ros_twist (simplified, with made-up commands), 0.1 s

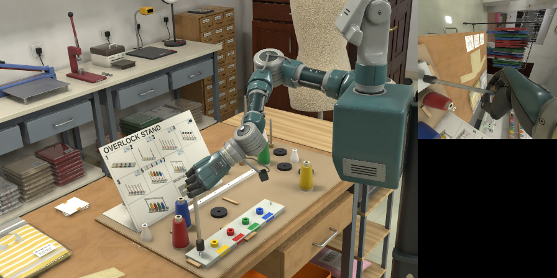R 479 197 240, 76 0 -65, -1 100 0, 1, tips 18 34 106, 19 56 108, 7 45 62, -10 43 56, -22 42 51. Base. Camera -172 1251 941, 44 -80 -40, -89 -46 -6

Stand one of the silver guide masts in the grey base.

twist: {linear: {x: 0.001, y: 0.019, z: -0.005}, angular: {x: 0.00, y: 0.00, z: 0.00}}
gripper: {position: 0.000}
thumb: {thumb_x: 0.000, thumb_y: 0.000, thumb_z: 0.000}
index: {index_x: 0.000, index_y: 0.000, index_z: 0.000}
middle: {middle_x: 0.000, middle_y: 0.000, middle_z: 0.000}
ring: {ring_x: 0.000, ring_y: 0.000, ring_z: 0.000}
little: {little_x: 0.000, little_y: 0.000, little_z: 0.000}
cmd_vel: {linear: {x: 0.000, y: 0.000}, angular: {z: 0.00}}
